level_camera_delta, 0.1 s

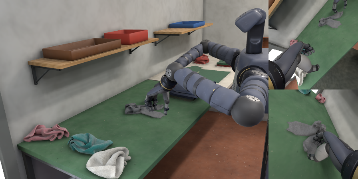R 139 594 1521, 0 100 0, -95 0 -31, 46, tips 15 16 124, 21 77 125, 4 77 125, -13 78 122, -28 80 109. L 89 454 1046, 0 100 0, 64 0 -77, 52, tips 15 -13 124, 21 -80 125, 4 -80 125, -13 -81 122, -27 -83 109. Base. Camera 647, -2 32 95, 100 5 0

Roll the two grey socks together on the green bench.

R498497499500496500499t500500500i500500500m500500499r500500500l500500500 L500500500500500500501t500500500i500500500m500501500r500500500l500500500
